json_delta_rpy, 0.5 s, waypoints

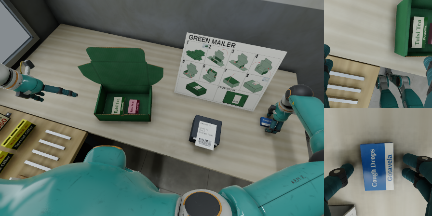R 430 -662 20, -2 -17 -99, -98 21 -1, 69, tips 0 -44 146, 12 42 147, -12 42 147. L 389 274 200, 28 -16 -95, 3 -98 18, 126, tips 0 75 145, 12 -74 147, -12 -74 147. Base. Camera 99 -154 706, 47 3 -88, 8 -100 1

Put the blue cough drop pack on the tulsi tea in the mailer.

{"right": {"position": {"x": -0.1, "y": 0.2, "z": -1.2}, "rotation": {"roll": -0.4, "pitch": 0.3, "yaw": 0.5}, "grip": 0.46, "thumb": {"thumb_x": 0.0, "thumb_y": 6.6, "thumb_z": 0.0}, "index": {"index_x": 0.0, "index_y": -6.4, "index_z": 0.0}, "middle": {"middle_x": 0.0, "middle_y": -4.6, "middle_z": 0.0}}, "left": {"position": {"x": -0.2, "y": -0.1, "z": 0.2}, "thumb": {"thumb_x": 0.0, "thumb_y": -0.1, "thumb_z": 0.0}, "index": {"index_x": 0.0, "index_y": 0.7, "index_z": 0.3}, "middle": {"middle_x": 0.0, "middle_y": 0.1, "middle_z": 0.1}}, "base": {"forward": 0.4, "left": 0.5, "turn_left": 0.0}}
